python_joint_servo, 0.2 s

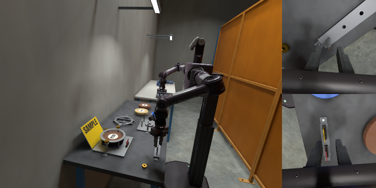R joints 109 75 -128 128 -71 -8 50, 337 -301 156, 0 0 -100, 100 0 0, 25. L joints 90 99 -117 103 -64 -6 47, 296 513 92, 0 0 -100, -71 -71 0, 30. Torso joints 864. Base. Camera 281 1320 624, 18 -95 -25, -98 -20 7
right.servo_j([1.900, 1.305, -2.233, 2.229, -1.243, -0.139, 0.871])
right.gripper.move(0.025)
left.servo_j([1.577, 1.734, -2.050, 1.800, -1.109, -0.105, 0.826])
left.gripper.move(0.030)
torso.move(0.864)
base.move(0.000, 0.000, 0.000)

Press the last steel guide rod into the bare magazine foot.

left.servo_j([1.540, 1.692, -2.092, 1.765, -1.027, -0.098, 0.829])
